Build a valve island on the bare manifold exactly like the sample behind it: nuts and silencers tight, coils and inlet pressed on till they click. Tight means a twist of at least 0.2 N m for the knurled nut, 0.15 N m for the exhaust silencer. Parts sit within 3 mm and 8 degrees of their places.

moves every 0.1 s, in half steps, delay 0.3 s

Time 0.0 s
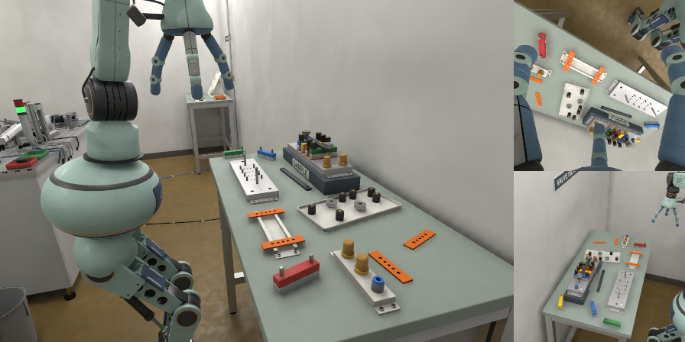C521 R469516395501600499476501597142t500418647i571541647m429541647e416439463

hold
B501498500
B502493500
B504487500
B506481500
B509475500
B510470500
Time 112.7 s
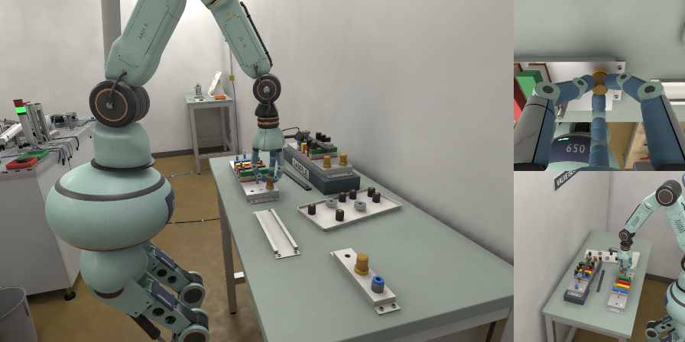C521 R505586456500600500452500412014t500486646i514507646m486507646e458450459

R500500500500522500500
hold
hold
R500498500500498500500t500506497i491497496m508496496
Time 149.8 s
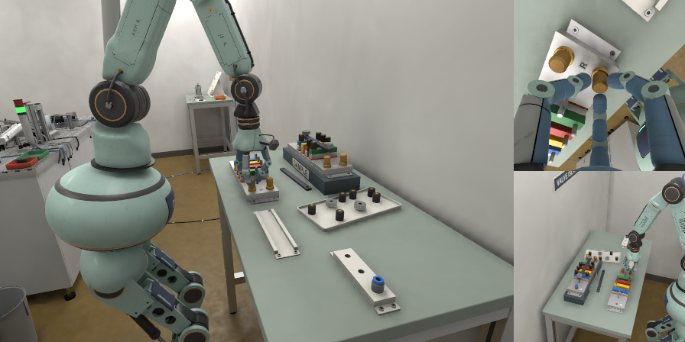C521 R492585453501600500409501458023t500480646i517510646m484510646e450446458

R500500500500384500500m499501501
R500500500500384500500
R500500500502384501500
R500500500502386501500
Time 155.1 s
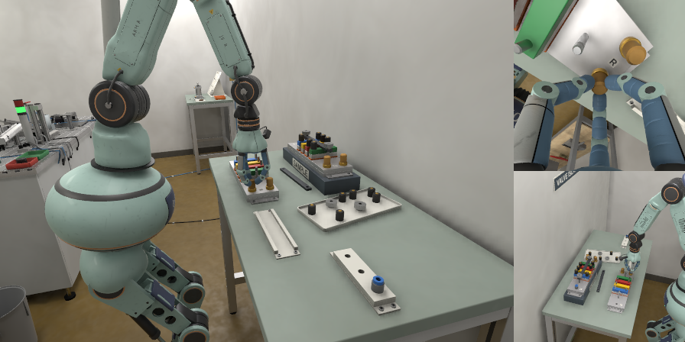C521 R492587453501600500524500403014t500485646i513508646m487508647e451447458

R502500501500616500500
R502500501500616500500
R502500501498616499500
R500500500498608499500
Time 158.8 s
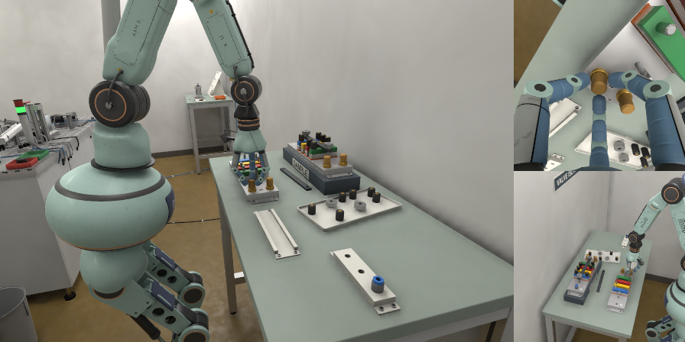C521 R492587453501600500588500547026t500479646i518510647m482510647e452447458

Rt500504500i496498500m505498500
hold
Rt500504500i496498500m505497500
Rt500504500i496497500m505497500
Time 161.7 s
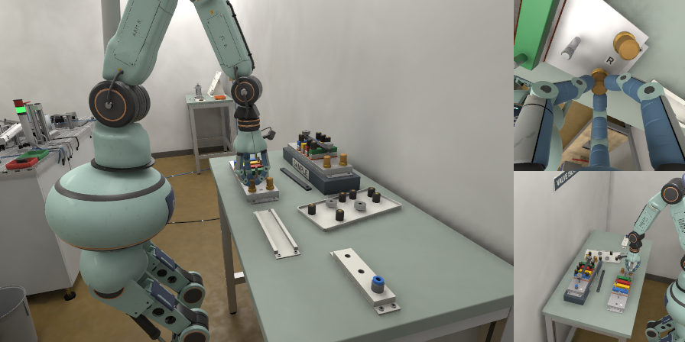C521 R492587452500600500520500402014t500485646i513507646m488509646e452447458

R502498501500538500500i479490487m519483486
R501498502500538500500
R502498501500538500500i477493487m517481486
R502498501500536500500
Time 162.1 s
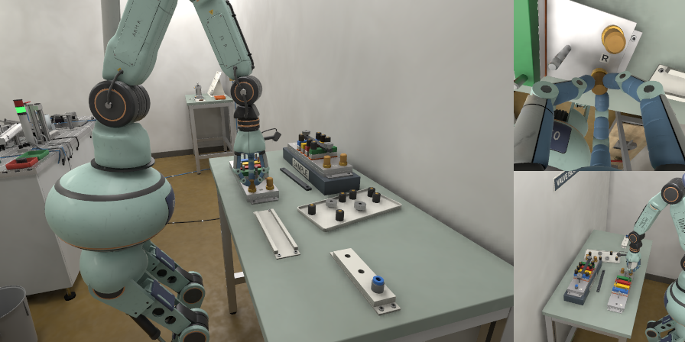C521 R492587452501600500491500400014t500485646i514505646m490510646e452447458

R502498501501528498500i476495486m515480486
R502498501501518498500
R502498501500514500500m515478486
R500500500500500500500i475496487m514478486
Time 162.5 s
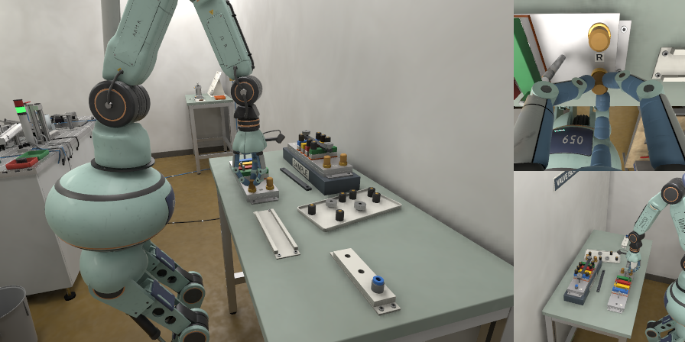C521 R492587453501600500467501406014t500485646i515504646m491511646e452447458

hold
Ri475497487m514477486
hold
Ri475498486m513476485
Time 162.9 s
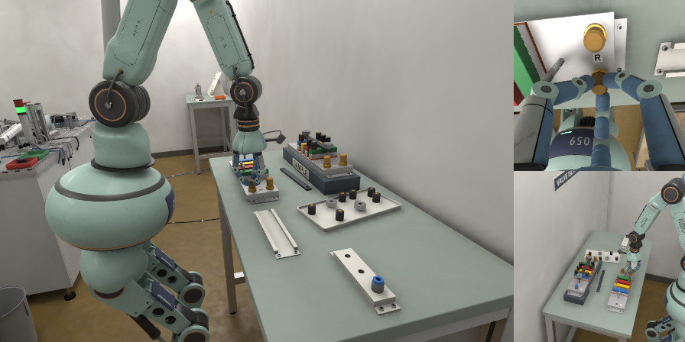C521 R492587452501600500465501406014t500485646i514504646m490511646e452447458

hold
R500500500500502500500t501515492i474499486m513475485
R500500500500504500500
Rt501515492i474500487m513474485
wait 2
R499498502t501511495i481500492m513484490
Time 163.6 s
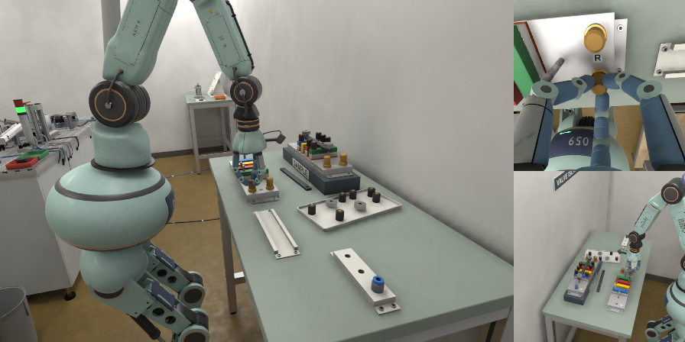C521 R492587452501600500464501407014t500485646i514505646m490510646e452447458

Rt500503499i494500498m503494498
R500496500t500499500i501500500m499500500
R500494500t500497500i503502500m497501500
R500484500t500497499m497501499
R500470500
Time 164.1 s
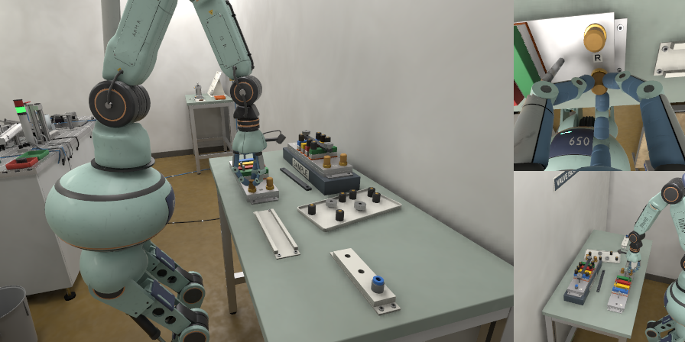C521 R492587452501600500464501407015t500484646i515505646m489511647e451447458

R500456500t500499500i501502500m497501500
R500448500t500499501i501502500m496500501
R500454500t500499501i501503500m496499501
R500466500
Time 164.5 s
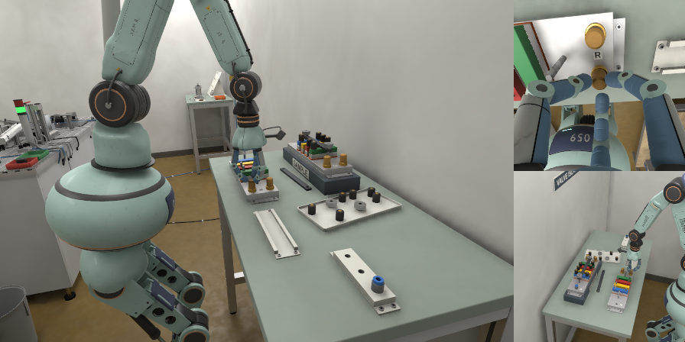C521 R492582452501600500463501407021t500481645i517507646m487512646e446444458

R500482500t500499500m498499500
hold
hold
hold
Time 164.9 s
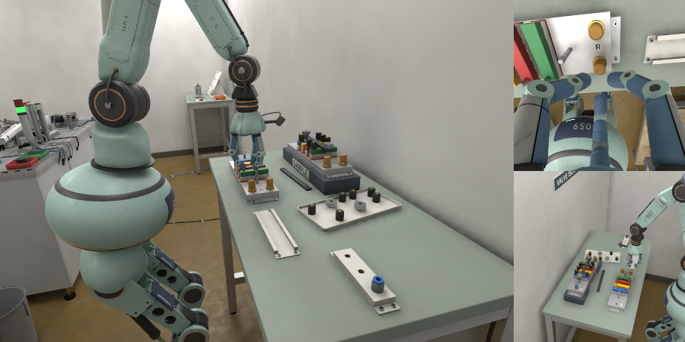C521 R492573452502600500463501407025t500480646i518510646m483511647e438441458

hold
Rt500507501i498500502m501499502
Rt500526499i503505507m502498505
Rt500544489i495502508m503497508
Rt500545483i495501506m499500507
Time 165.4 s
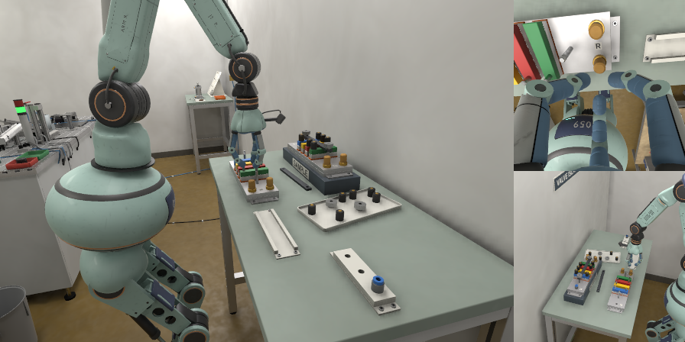C521 R492573452501600500463501407025t500481647i518510647m482511647e439441458

Rt500530485i493499502m503497503
Ri495498500m504497500
Rt500505496i497499500m503498500
hold
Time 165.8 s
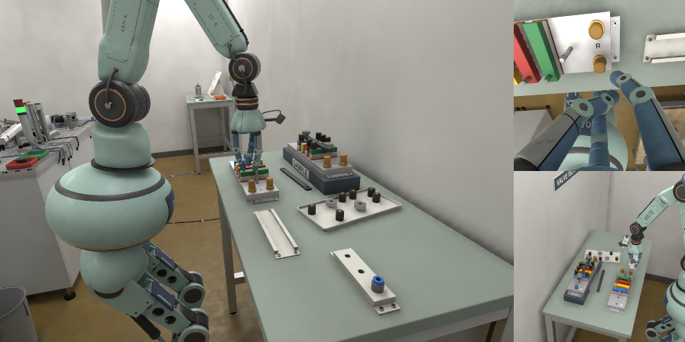C521 R492573452501600500463501407031t500528634i515513655m481510656e439441458

R502498501500502500500
R509484505502506499500m501500500
R521472512503514497500
R547470526505522495500
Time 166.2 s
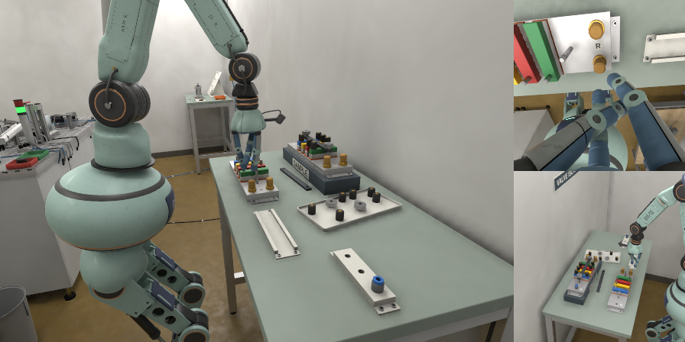C521 R492573453501600500463501407030t500533630i513512655m484508656e439441458

R574474540509530492500
R596488550509534490500
R604504557510538488500
R606518559510540486500
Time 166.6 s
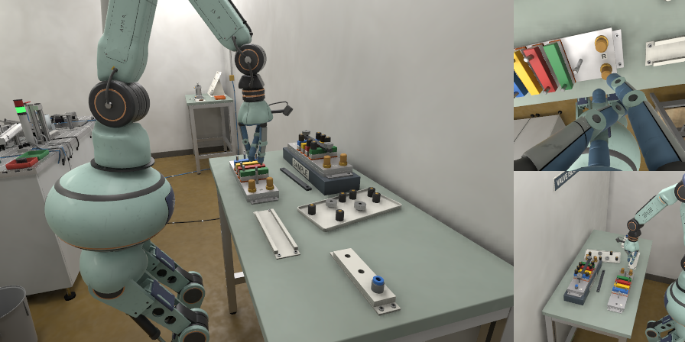C521 R502566458505600504449506414029t500533630i513512655m485508656e439441459

R601530556508540486500
R591546551506538485500
R579560543506536485500
R552562529504530487500
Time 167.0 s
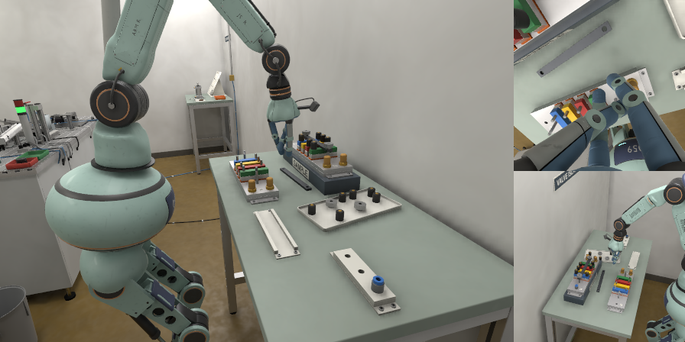C521 R524570471515599508427516434029t500533630i513512655m485508656e452447462

R525556515503520490500
R509544505502510494500
R502536501
R500532500
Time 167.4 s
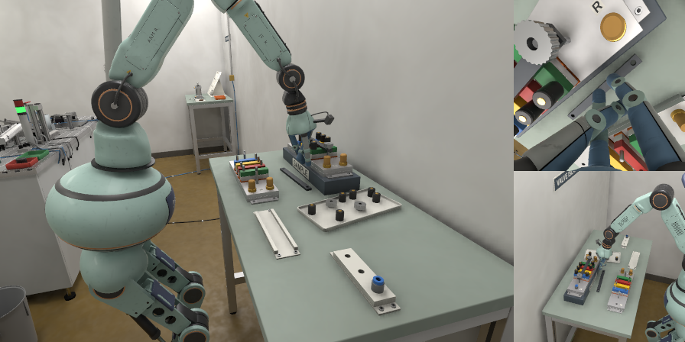C521 R537582478525597506416525451029t500533630i513512655m485508656e464456466

R498528499
R498518499
hold
R500500500
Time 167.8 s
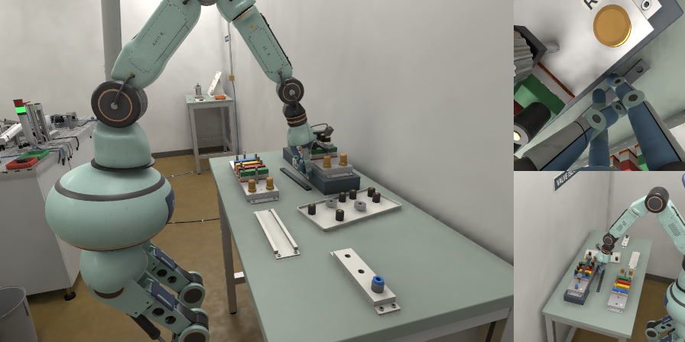C521 R537589478526596506416526453029t500533630i513512655m485508656e469459467

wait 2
R499502496
R498506493501502498500
R497508495
R498510499500500500500
